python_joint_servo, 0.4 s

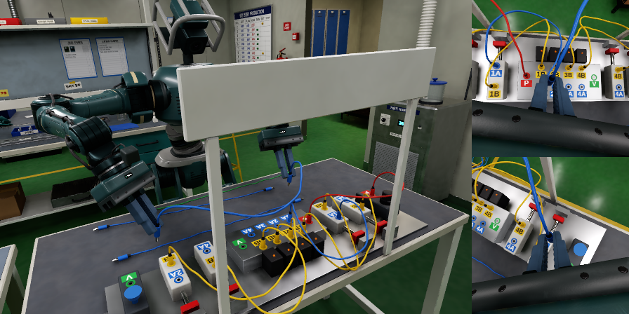R joints 95 52 -95 70 107 -59 -24, 639 -311 200, 43 35 -83, 63 -78 0, 10. L joints 96 26 -94 94 65 -71 63, 583 57 199, 55 -10 -83, -18 -98 0, 10. Torso joints 379. Base. Camera 1161 -384 530, -83 42 -36, 46 89 -4
right.servo_j([1.660, 0.902, -1.659, 1.226, 1.862, -1.022, -0.418])
right.gripper.move(0.010)
left.servo_j([1.668, 0.455, -1.642, 1.642, 1.132, -1.234, 1.096])
left.gripper.move(0.010)
torso.move(0.379)
base.move(0.000, 0.000, 0.000)

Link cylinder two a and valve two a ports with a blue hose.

right.servo_j([1.465, 0.936, -1.643, 1.332, 1.819, -0.710, -0.406])
right.gripper.move(0.000)
left.servo_j([1.515, 0.400, -1.728, 1.678, 0.783, -1.136, 1.330])
left.gripper.move(0.000)
